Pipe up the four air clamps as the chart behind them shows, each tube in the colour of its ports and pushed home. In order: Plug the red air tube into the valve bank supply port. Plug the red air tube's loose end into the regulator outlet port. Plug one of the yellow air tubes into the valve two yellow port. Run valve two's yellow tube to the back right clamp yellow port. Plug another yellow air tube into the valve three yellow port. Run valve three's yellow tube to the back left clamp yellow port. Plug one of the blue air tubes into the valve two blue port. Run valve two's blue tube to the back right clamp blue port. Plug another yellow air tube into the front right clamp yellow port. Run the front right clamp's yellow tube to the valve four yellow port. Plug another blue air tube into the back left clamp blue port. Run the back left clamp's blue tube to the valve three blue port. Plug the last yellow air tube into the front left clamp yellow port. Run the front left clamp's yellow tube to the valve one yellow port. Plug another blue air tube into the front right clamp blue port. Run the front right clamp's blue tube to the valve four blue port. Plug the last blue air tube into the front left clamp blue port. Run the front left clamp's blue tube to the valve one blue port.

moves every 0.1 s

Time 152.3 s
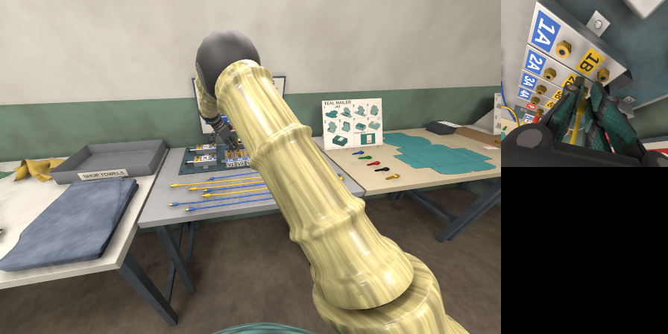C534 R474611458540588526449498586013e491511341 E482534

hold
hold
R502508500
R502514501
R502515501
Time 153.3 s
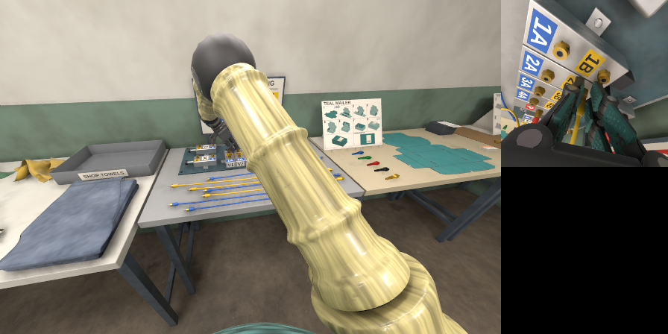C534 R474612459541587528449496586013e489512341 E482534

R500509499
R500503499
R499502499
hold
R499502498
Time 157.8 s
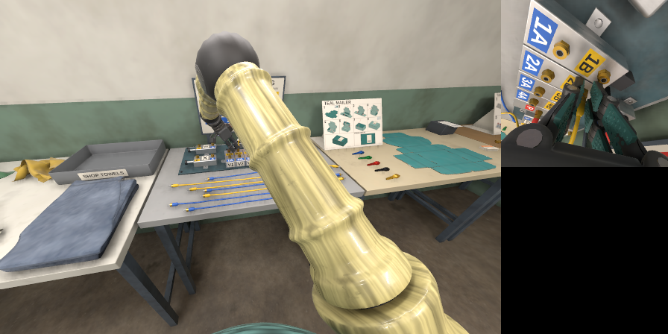C535 R475612458541587527449498586013e490511341 E482534

hold
hold
hold
hold
hold
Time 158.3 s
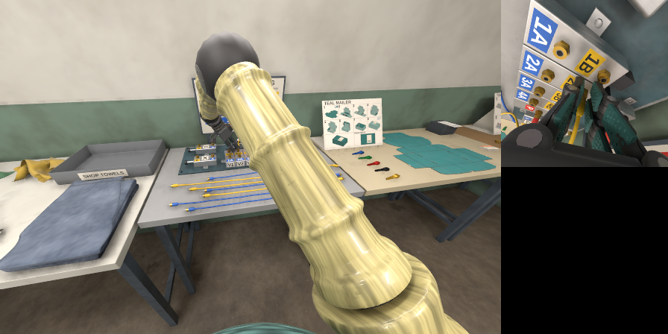C535 R475612458541587527449498586013e490511341 E482534

hold
hold
hold
hold
hold
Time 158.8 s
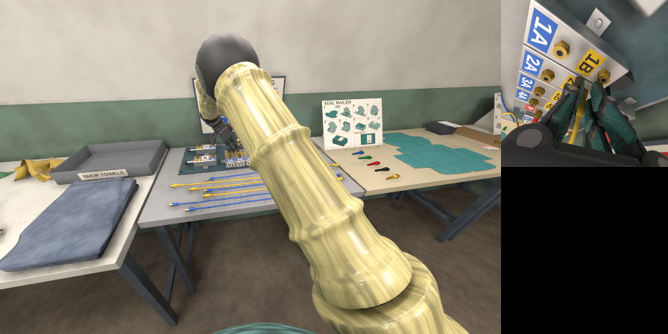C535 R475612458541587527449498586013e490511341 E482534

hold
hold
hold
hold
hold
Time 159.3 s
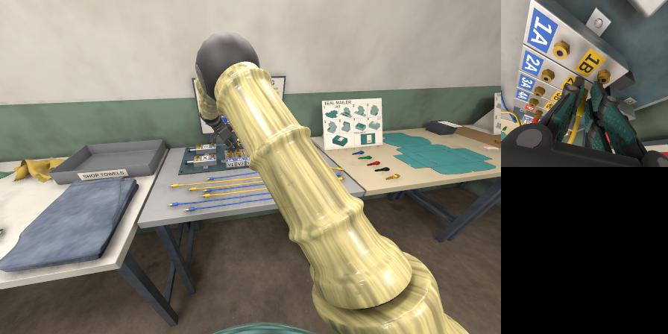C535 R475612458541587527449498586013e490511341 E482534

hold
hold
hold
hold
hold
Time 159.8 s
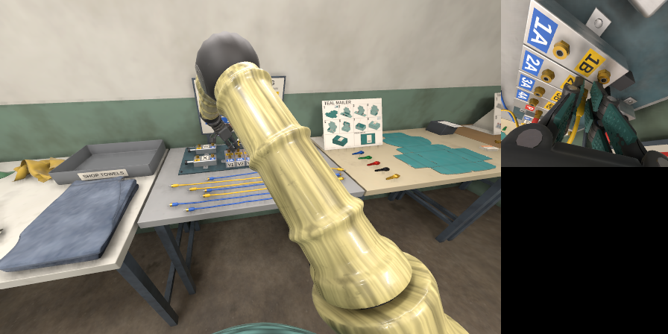C535 R475612458541587527449498586013e490511341 E482534

hold
R500500500500500500500
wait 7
R500500500500500500510
hold
hold
hold
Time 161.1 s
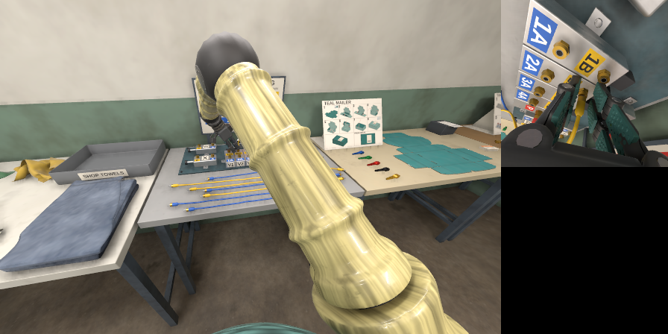C535 R475613458541587527449498586023e490511341 E482534

hold
hold
R500499499498499500500
R499499498497499500500
R499499498498499500500
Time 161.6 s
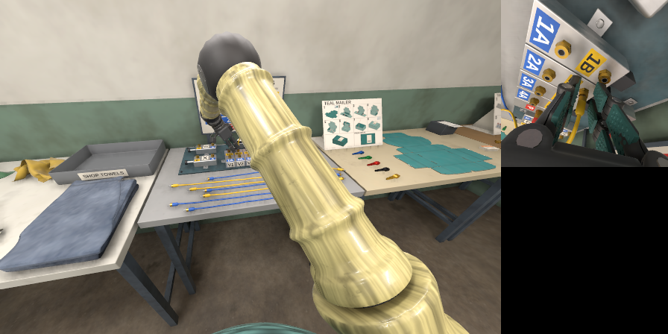C535 R475612458540588525448500586023e491511342 E482534

hold
hold
R499500499499500500477
hold
hold
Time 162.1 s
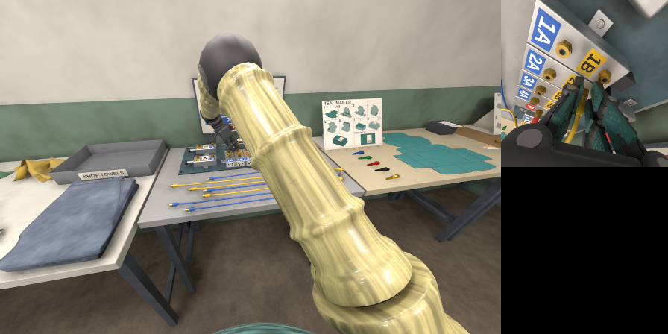C535 R475612458541588524448501585013e492512342 E482534

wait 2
R499500499
hold
R499500499500500500500
hold
R499501499
R500505499
R501510500
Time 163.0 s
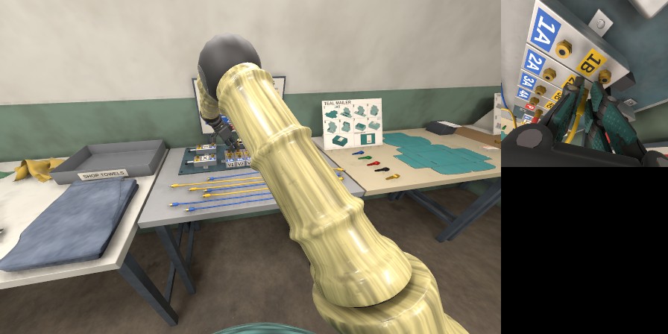C534 R475612458541588525448500585013e491512342 E482534

R501513500
R501516500
R500516499
R498515498
R499515498
R500514499
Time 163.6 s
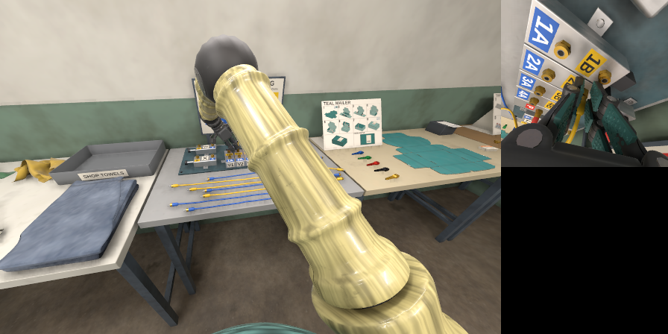C534 R474613459541587527448499585013e490512342 E482534

R500508499
R499503499
R499501498
hold
hold
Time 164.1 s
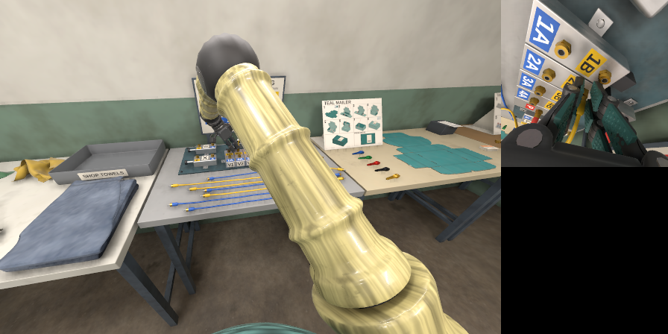C535 R475612458541588525448500585013e490512341 E482534

R500506499
R501510499
R502515500
R502518500
R500519499
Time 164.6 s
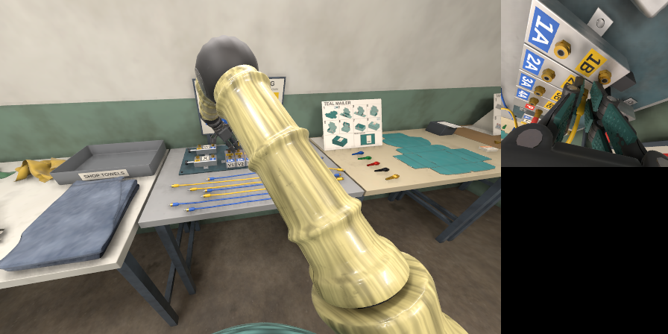C534 R475613459541587526448499585013e490513342 E482534

R498519498
hold
R500517499
R500510499
R499502498
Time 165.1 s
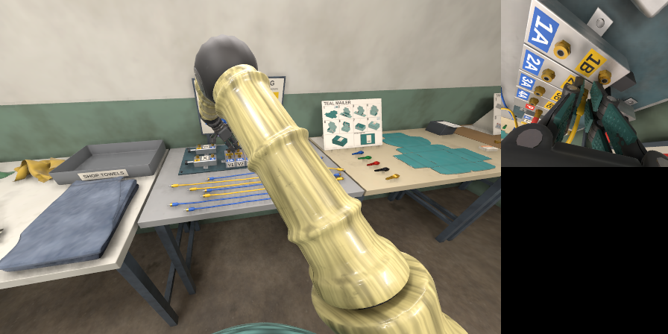C534 R475613458541587526448499585013e490512341 E482534

R499501498
hold
hold
R500499499500500500500
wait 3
R500499500
hold
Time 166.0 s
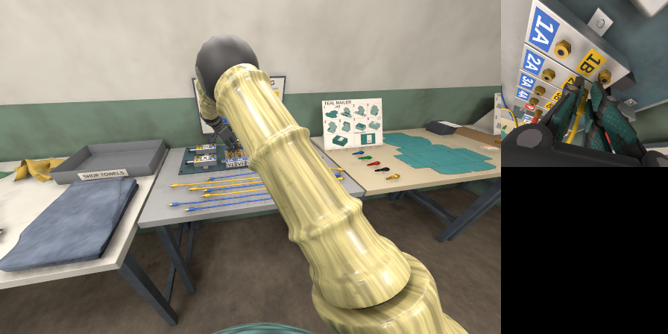C535 R475613458541588525448500586013e490512341 E482534

hold
hold
R500499499500500500514
hold
hold
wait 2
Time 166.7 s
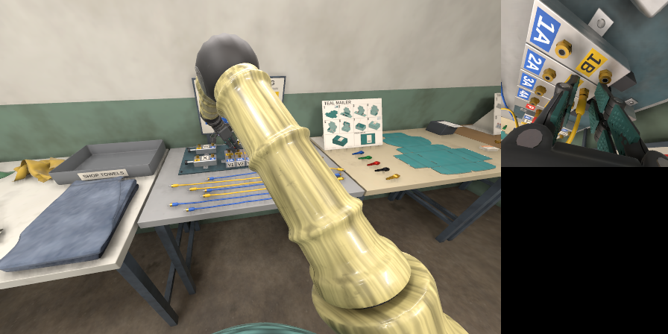C535 R475612458541588525448500586027e490512341 E482534

R500500500
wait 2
R500501498499492501500
R500501496499483501497
R501501494499480500500
R500501494499481500496
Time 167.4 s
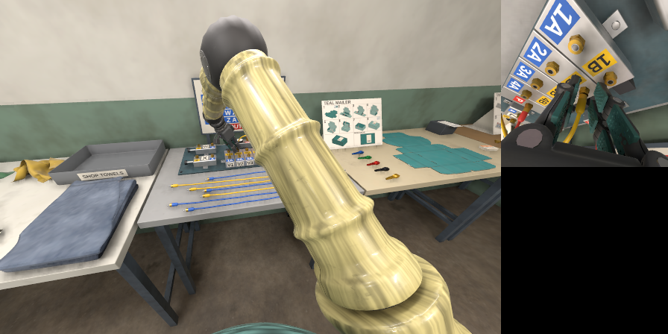C535 R476612457534588533431500572022e494507339 E482534

R500502494499480500500
R500501495500481500500
R502500498500488500500
hold
hold
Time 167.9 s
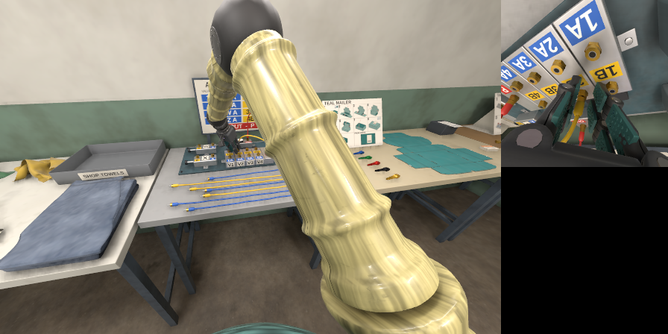C535 R476613456526588539416500555022e499500337 E482534

hold
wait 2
R501500500
R501500501500500500478
hold
hold
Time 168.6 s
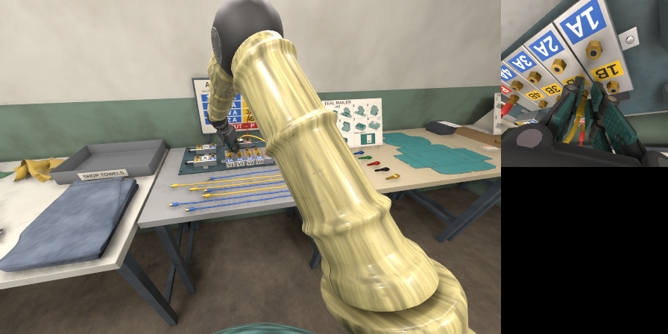C535 R476613456526588539417500555013e500501338 E482534

hold
hold
hold
R501504501
R501508501
R501511502
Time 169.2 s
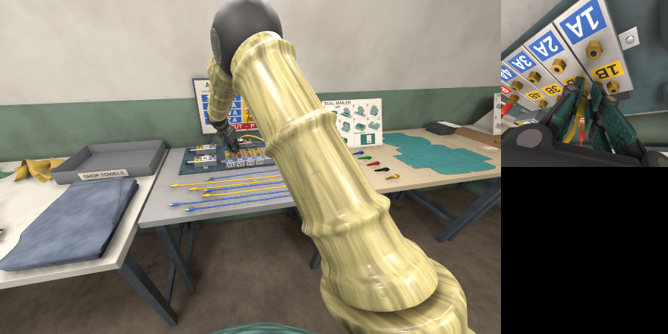C534 R477613457526588540417500555013e499501338 E482534

R501514502
R500514501
R500512499
R500512500e508503507
R501511501
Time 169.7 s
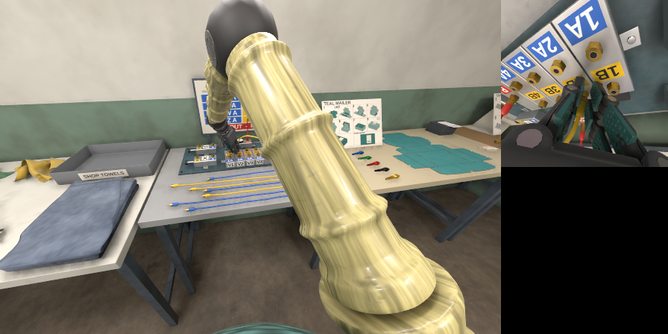C534 R476614457527587542417500555013e498501337 E482534

R501505501
R500500500
R500499500
R500499500
hold
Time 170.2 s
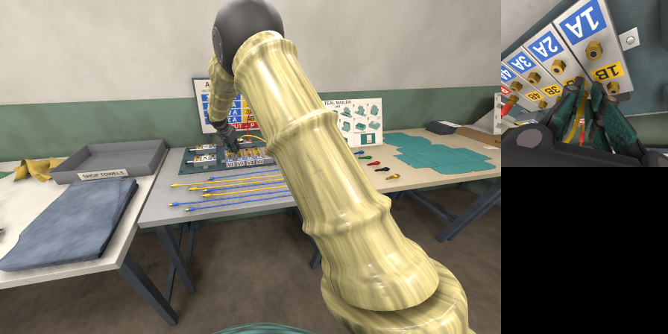C535 R477613456526588539417500555013e500501338 E482534

R500499500
hold
hold
R500498500
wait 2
R500498499500500500514
hold
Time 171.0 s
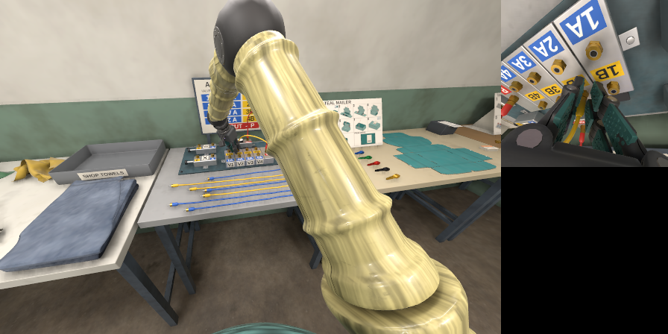C535 R477613456526588539417500555021e501501338 E482534

hold
hold
hold
R500500500
hold
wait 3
